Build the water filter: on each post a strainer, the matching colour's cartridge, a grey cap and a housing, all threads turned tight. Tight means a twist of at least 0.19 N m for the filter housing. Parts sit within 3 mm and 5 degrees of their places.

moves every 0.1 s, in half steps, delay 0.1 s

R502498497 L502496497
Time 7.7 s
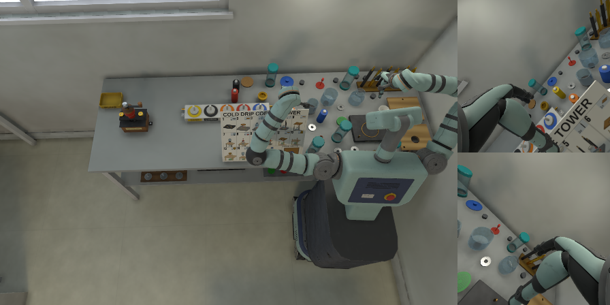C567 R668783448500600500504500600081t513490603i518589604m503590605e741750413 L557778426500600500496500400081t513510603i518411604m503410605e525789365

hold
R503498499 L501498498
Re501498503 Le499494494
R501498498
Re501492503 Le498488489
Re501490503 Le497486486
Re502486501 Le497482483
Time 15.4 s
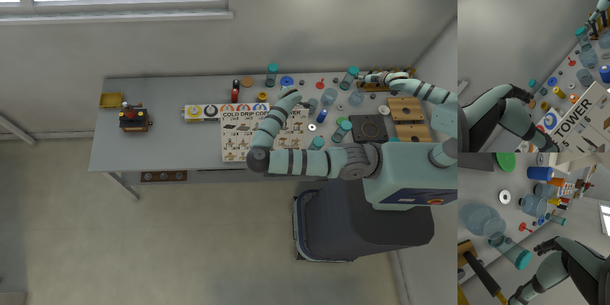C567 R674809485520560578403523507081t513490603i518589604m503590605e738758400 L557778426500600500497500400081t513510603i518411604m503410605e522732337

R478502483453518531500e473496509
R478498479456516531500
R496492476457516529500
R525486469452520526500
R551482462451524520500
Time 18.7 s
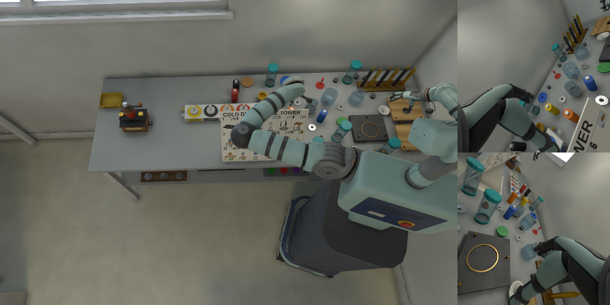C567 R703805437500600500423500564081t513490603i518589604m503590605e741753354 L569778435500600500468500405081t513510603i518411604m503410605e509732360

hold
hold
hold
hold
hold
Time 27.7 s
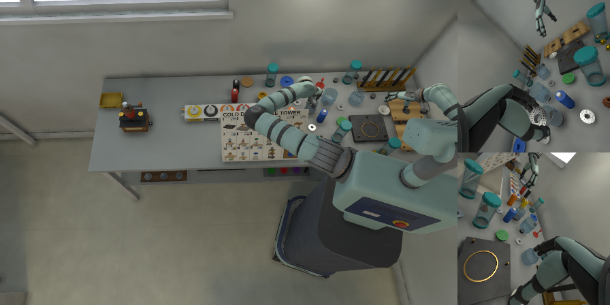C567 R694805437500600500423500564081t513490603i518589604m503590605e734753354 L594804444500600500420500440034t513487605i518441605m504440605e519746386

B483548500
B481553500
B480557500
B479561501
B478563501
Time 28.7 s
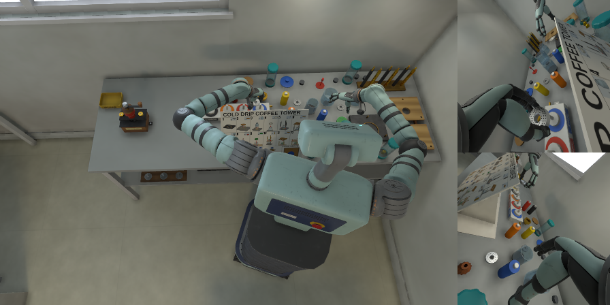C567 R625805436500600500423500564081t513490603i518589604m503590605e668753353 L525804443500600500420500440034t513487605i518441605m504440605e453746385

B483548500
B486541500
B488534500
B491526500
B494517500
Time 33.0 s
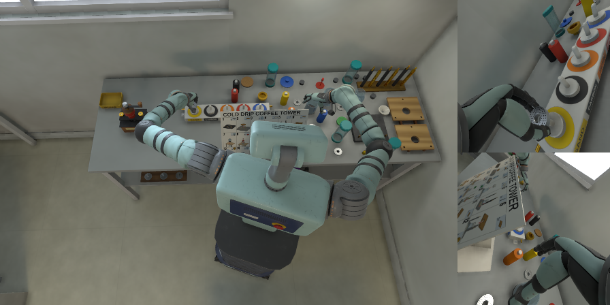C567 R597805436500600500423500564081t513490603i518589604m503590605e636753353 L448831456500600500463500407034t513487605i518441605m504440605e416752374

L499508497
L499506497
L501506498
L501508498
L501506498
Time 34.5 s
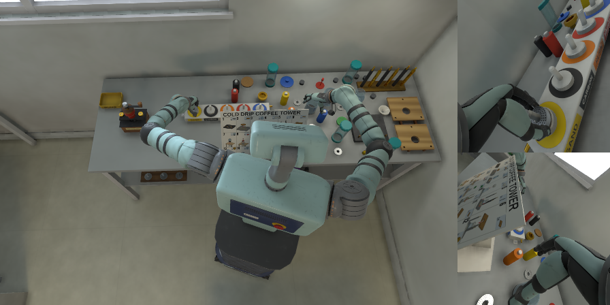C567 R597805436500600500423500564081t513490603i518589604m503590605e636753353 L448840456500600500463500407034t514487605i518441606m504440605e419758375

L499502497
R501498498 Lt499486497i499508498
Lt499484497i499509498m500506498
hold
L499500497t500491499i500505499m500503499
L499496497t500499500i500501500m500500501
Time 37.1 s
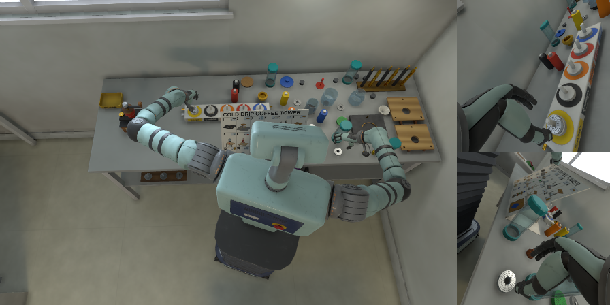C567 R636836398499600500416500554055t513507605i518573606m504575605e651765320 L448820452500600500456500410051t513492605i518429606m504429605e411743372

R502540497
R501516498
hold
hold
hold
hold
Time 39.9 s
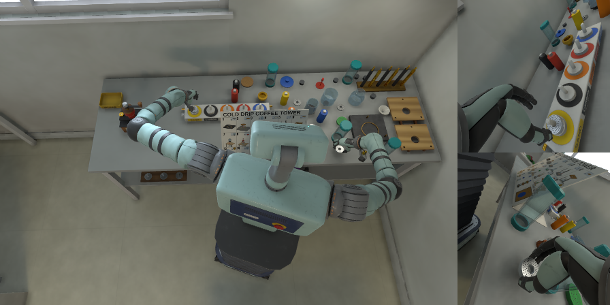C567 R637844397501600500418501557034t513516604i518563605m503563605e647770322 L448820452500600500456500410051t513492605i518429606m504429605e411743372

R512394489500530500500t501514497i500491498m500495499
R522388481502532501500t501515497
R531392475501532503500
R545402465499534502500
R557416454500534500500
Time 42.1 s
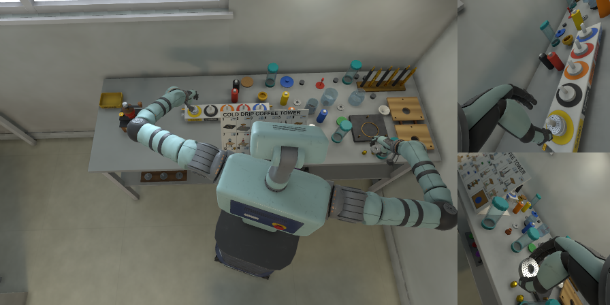C567 R661804379500600500462500592034t512516604i518562605m504563605e664736290 L448820452500600500456500410051t513492605i518429606m504429605e411743372

B499498510
Rt502510498m500496499 B499498518
B498497525
B498495532
B497494539
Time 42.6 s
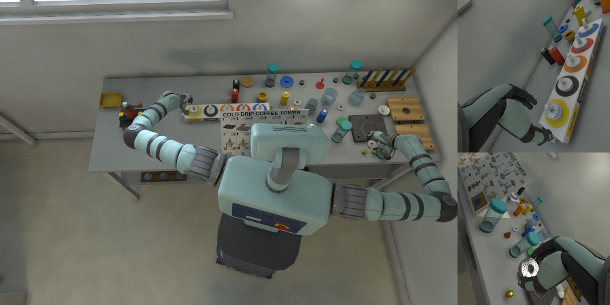C567 R657804386500600500456500590034t513516604i518562605m504563605e666736296 L440820446500600500462499408051t513492605i518429606m504429605e409743365

B497493545
B497492551
B496492557
B496491562
B496490566
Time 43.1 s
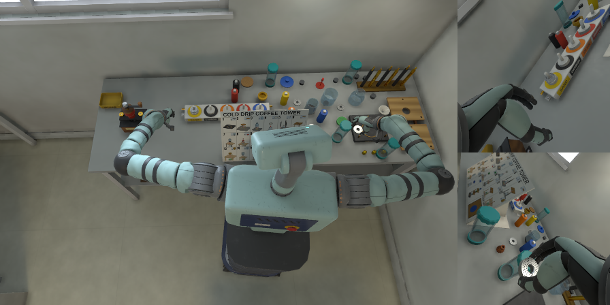C567 R643804406500600500439500579034t514516604i518562605m504563605e670736319 L419820422500600500481500402051t513492605i518429606m504429605e404743339

Rt500510498 B495489570
B495489574
B495488577
B495488579
B495488580
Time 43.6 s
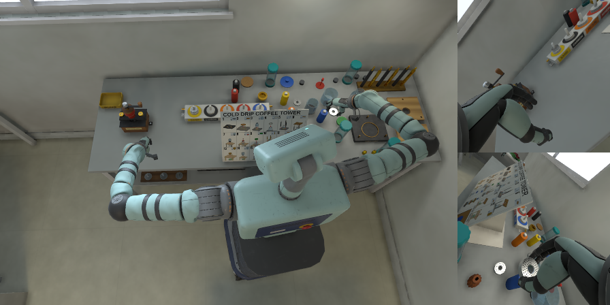C567 R620804428500600500421500562034t513516604i518562605m504563605e667736353 L399820387500600500506500400051t513492605i518429606m504429605e407743299

B495488581
B495488582
B495488581
B495488580
B495488578
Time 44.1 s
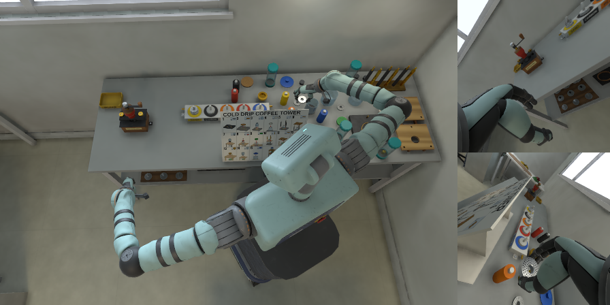C567 R585804446500600500406500534034t513516604i518562605m504563605e653736389 L388820338500600500537500407051t513492605i518429606m504429605e422743257

B495488576
B495489572
B495490568
B496490564
B496491560
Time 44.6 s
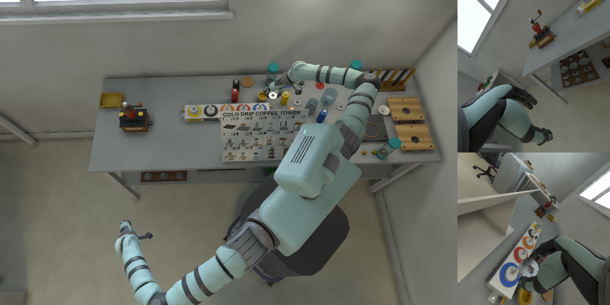C567 R550804451500600500400500506034t513516604i518562605m504563605e631736416 L391820292500600500562500421051t513492605i518429606m504429605e447743224

B497492554
B497493548
Rt499510499 B497494542
B497495536
B498495529
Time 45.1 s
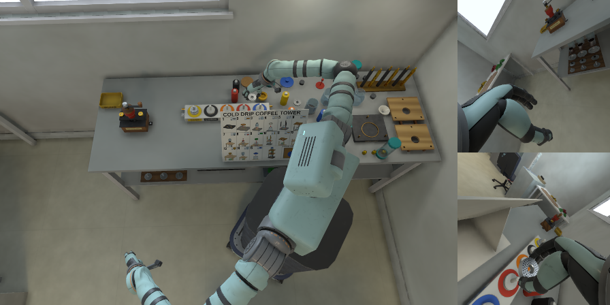C567 R522804449500600500401500484034t512516604i518562605m504563605e611736431 L402820259500600500577500437051t513492605i518429606m504429605e470743206

B499496522
B499498515
B499499507
hold
hold
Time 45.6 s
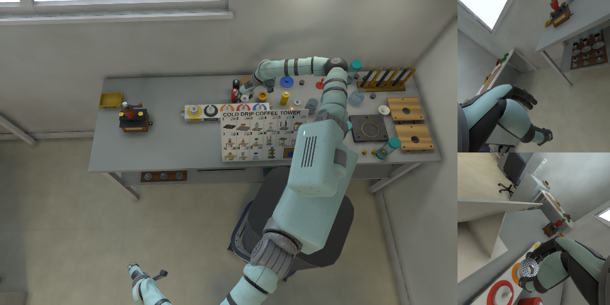C567 R515804447500600500402500478034t512516605i518562605m504563605e603736436 L407820250500600500581500441051t513492605i518429606m504429605e480743200

hold
Rt502510498
hold
hold
R501506520500504500500
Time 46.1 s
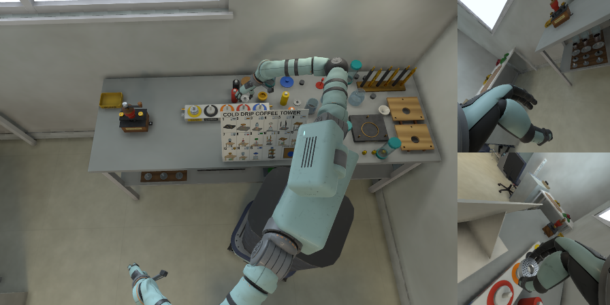C567 R515804447500600500402500478034t513516604i518562605m504563605e603736436 L407820250500600500581500441051t513492605i518429606m504429605e480743200

R500520540500510500500
R500544543500510500500t500511498i500493499
R501566534502508501500t501512498i500492499m500495499
R502572523502506501500t501514498i500491499
R502568511t501515497
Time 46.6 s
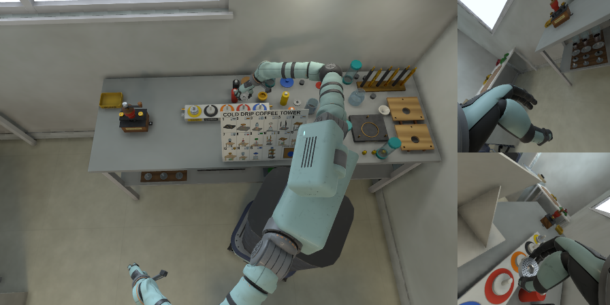C567 R515814456500600499401500485034t513516604i518562605m504563605e600744435 L407820250500600500581500441051t513492605i518429606m504429605e480743200

R502554504i499491498
R503538499
R503520499t501512498i499492499
R503504499t501510498i500494499m500496499
hold
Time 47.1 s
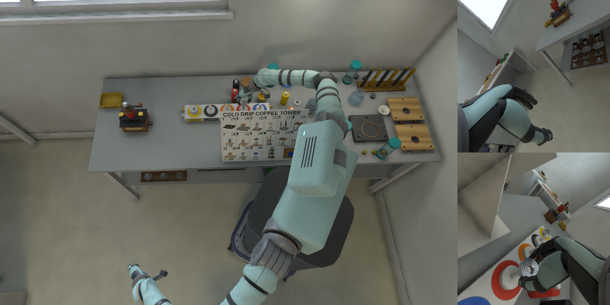C567 R515827458500600500401500486033t513517605i517562605m503563605e597754433 L407820250500600500581500441051t513492605i518429606m504429605e480743200

hold
Rt500510498
R504500498
R505504496
R504506498
R501508498
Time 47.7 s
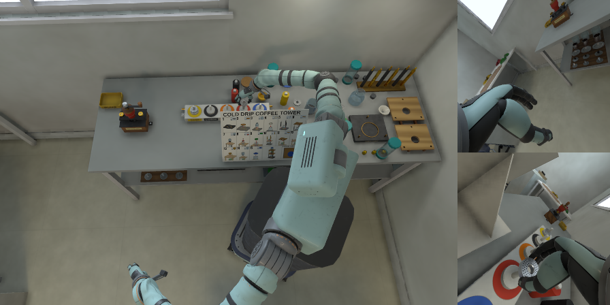C567 R515828457500600500401500486034t513516604i518562605m503563605e597754433 L407820250500600500581500441051t513492605i518429606m504429605e480743200

R501508498
R501506498
R503506499
R503506499
R500506500
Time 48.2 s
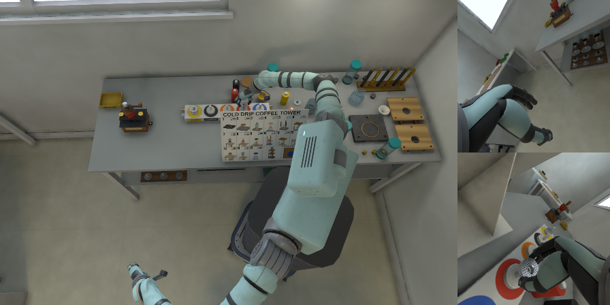C567 R515831457500600500401500486034t513516604i518562605m503563605e596756432 L407820250500600500581500441051t513492605i518429606m504429605e480743200

R500508500
R503508499
R503508499
R503508499
R503506499
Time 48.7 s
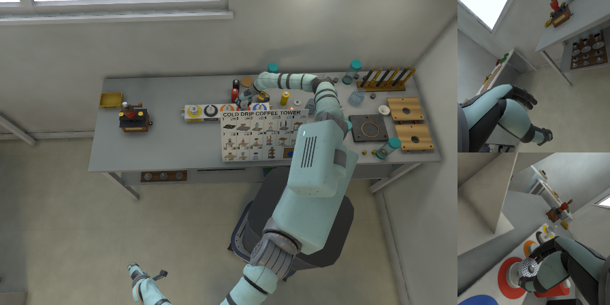C567 R515833457500600500401500486034t512516604i518562605m503563605e595758431 L407820250500600500581500441051t513492605i518429606m504429605e480743200

R503506499
R503508499
R503508499
R501508498
R501506498
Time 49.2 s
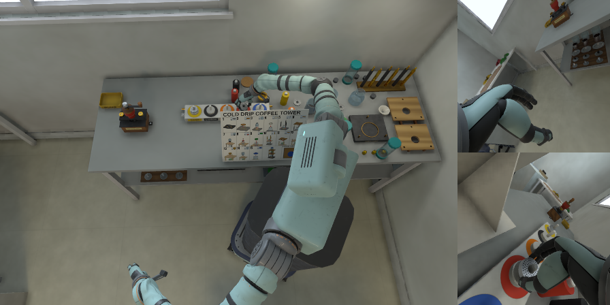C567 R515836457500600500401500486034t512516604i518562605m503563605e595760431 L407820250500600500581500441051t513492605i518429606m504429605e480743200

R502506501
R502508501
R501506498
R503506499501500498500
R503506499
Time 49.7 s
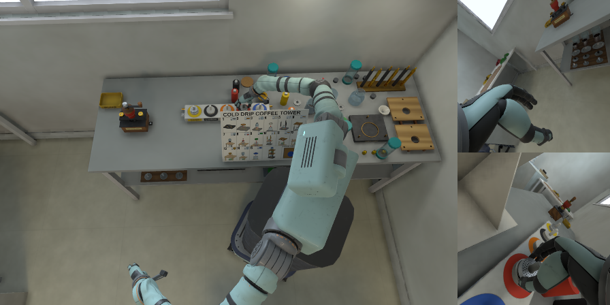C567 R515839457500600500401500486034t512516604i518562605m503563605e594762430 L407820250500600500581500441051t513492605i518429606m504429605e480743200

R503504499
hold
R503500499t502512498i499493499
Rt502513498i499492499m501495499
Rt501510498i499493499m501496499
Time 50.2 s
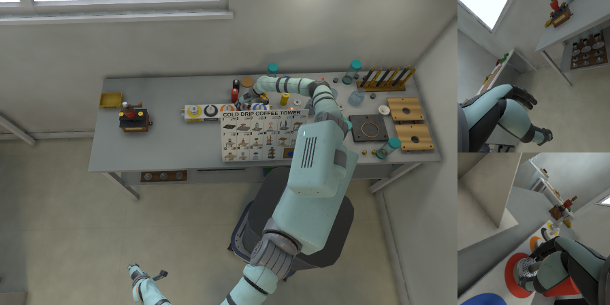C567 R515840457500600500401500486034t513516604i518562605m503563605e593763430 L407820250500600500581500441051t513492605i518429606m504429605e480743200

R503498499t500503500i500498500m500499500
R503496499t500499500i501501500m500501500
Rt500499500i501501500
Rt500498500i500502500m500502500
Rt500498500i500502500m500503500
Rt500494500i500506500m500506500
Rt500494500i500506500
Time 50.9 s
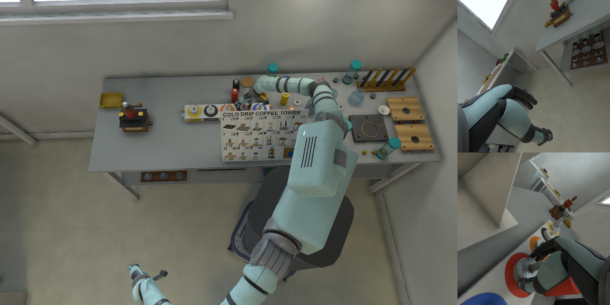C567 R515840457501600500401501486040t512513605i518565606m503567605e593763430 L407820250500600500581500441051t513492605i518429606m504429605e480743200

R500494500
R500478500
R503460499500502500500t500498500i500502500m500502500
R504448501500514500500t500496500i500503500m500503500
R508442505499528502500e526440519
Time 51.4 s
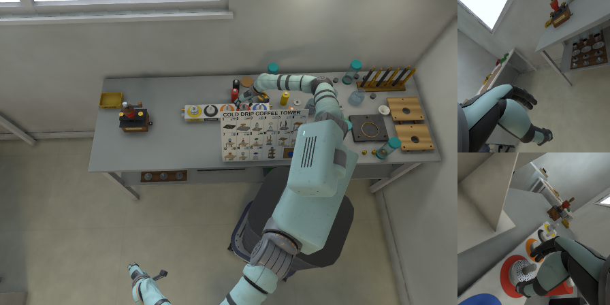C567 R515834457501600501401501488051t512508605i518571606m503571605e595759431 L407820250500600500581500441051t513492605i518429606m504429605e480743200

R516438515499536502500
R524434525500542500500
R537438534500546500500
R549446542499548502500
R556456546499548502500
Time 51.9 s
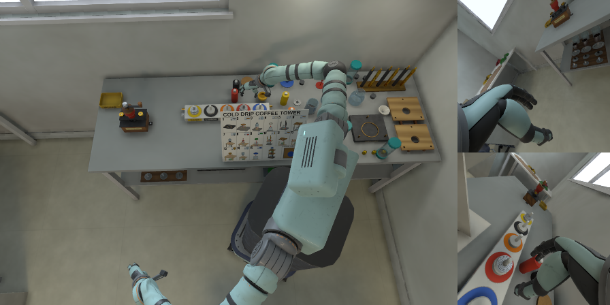C567 R522818464500600501404500526056t512505605i518573606m503573605e603740435 L407820250500600500581500441051t513492605i518429606m504429605e480743200

R562464548500550500500
R570474546498550499500
R576482540497550501500
R578488534500550500500
R580492528500550500500
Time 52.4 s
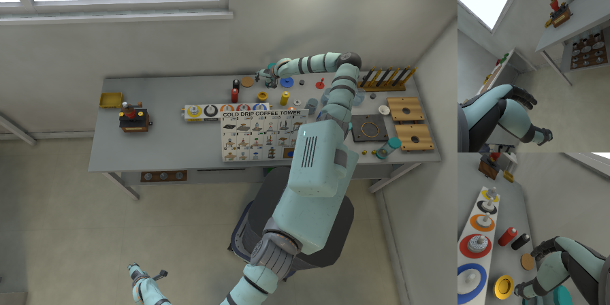C567 R541811477500600500426500568056t512505605i518573606m503573605e612726433 L407820250500600500581500441051t513492605i518429606m504429605e480743200

R582498520500550500500
R585504513500550500500
R588510505500550500500
R587514499500550500500
R585522491500552500500
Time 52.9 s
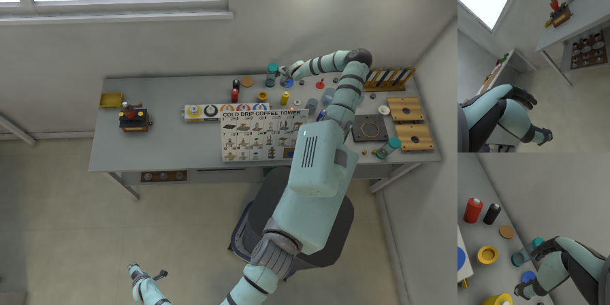C567 R562812481500600500461500592056t512505605i518573606m503573605e617718430 L407820250500600500581500441051t513492605i518429606m504429605e480743200

R581532486501552498500
R574542482500552500500
R568552480500552500500
R558562481500550500500
R546568480500550500500
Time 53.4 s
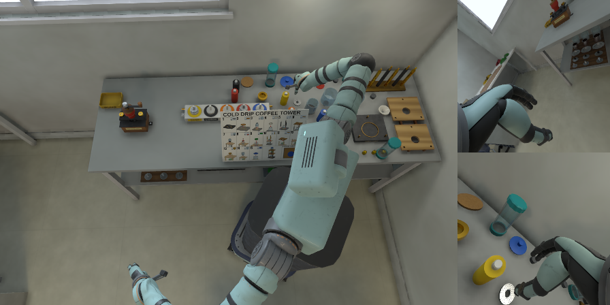C567 R585824477500600500515500599056t512505605i518573606m503573605e621722428 L407820250500600500581500441051t513492605i518429606m504429605e480743200

R533566486501546498500
R520562492501540498500
R509552494500532500500
R502538497500522500500
R501518498500512500500
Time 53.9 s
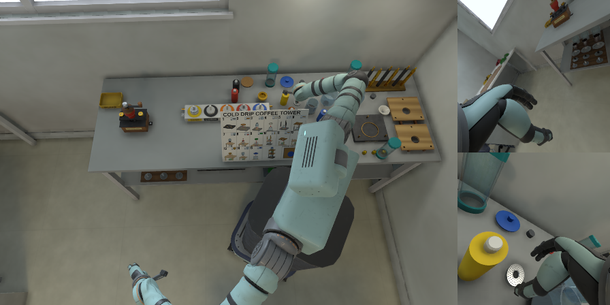C567 R592842474500600500551500586056t512505605i518573606m503573605e624743426 L407820250500600500581500441051t513492605i518429606m504429605e480743200

R501504498
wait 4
R500496500
hold
R500496500
hold
hold
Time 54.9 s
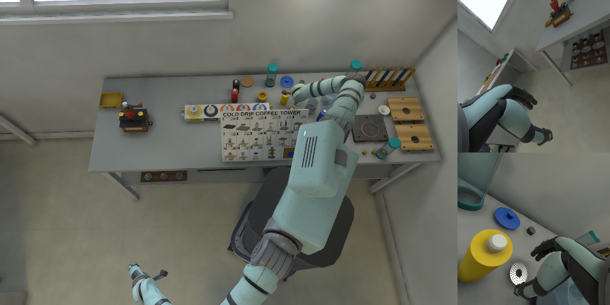C567 R591843474500600500553500585056t512505605i518573606m503573605e623747425 L407820250500600500581500441051t513492605i518429606m504429605e480743200

R500516500
R500534500t500503500i500498500m500497500
R500538500i500499500m500499500
R501532498t501508500i500496500m500498500
R501518498t500504500m500496500
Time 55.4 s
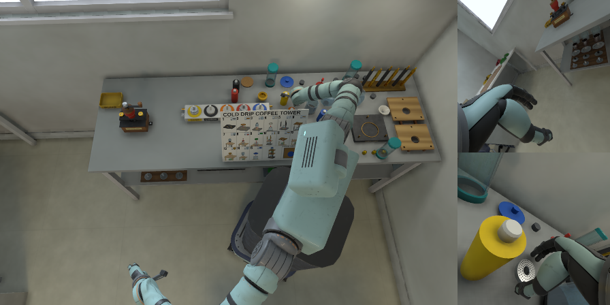C567 R591850474500600499553501585052t512507605i518572606m503572605e621753424 L407820250500600500581500441051t513492605i518429606m504429605e480743200

R503508499t500508500i500492500m500490500
Rt500510500i500488500m500488500
Rt500502500i500498500m500501500
R501502498500500500500t500508499i499495499m500500499
Rt501513498i499494499m500497499
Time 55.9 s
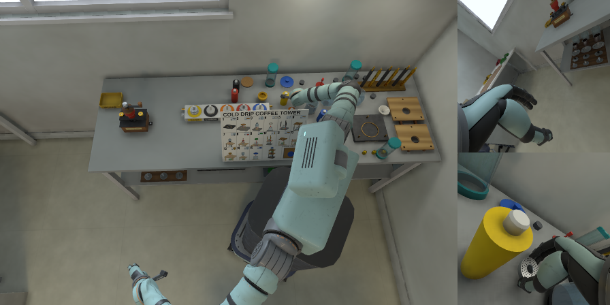C567 R591852474500600500553500585037t513515605i518564606m503565605e621755423 L407820250500600500581500441051t513492605i518429606m504429605e480743200

Rt501514497i499492498
R502498501t501515497i500490499m500495500
R502486501t501515497i500490498m500494499
R500468500500498500500t501512498i500491499m500495499
R501446498500486500500t500510498i500493499
R497426498500472500500m501496499e514416519
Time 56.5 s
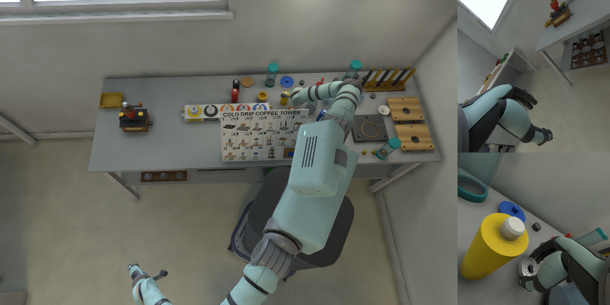C567 R591849474500600500553500585034t513517604i518563605m503564605e622753424 L407820251500600499581500441051t513492605i518429606m504429605e480743200

R486404496500462500500t501512498
R473390494500454500500t501513497i500492498m500495499
R453392491500450500500t501515497i499491498
R432404487498448499500
R413426483497448501500
